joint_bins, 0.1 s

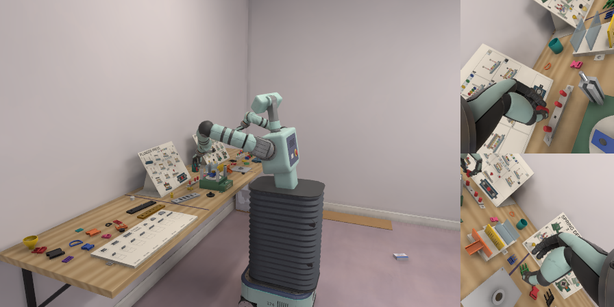R joints 23 86 14 117 111 -96 52, 467 -381 251, 0 0 -100, 99 17 0, 35, tips 12 15 104, 20 63 105, 5 63 105. L joints 116 43 -111 95 81 -44 81, 587 29 120, 0 1 -100, -92 40 0, 5, tips 13 -30 105, 20 -46 105, 5 -49 106. Torso joints 190. Base. Camera -419 1827 687, 38 -90 -22, -92 -39 1

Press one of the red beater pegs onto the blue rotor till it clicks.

128 128 128 128 128 128 128 112 128 128 128 128 128 128 128 128 128 137 126 128 142 128 111 161 0 128 128 128 128 128 128 128 128 128 128 128 128 128
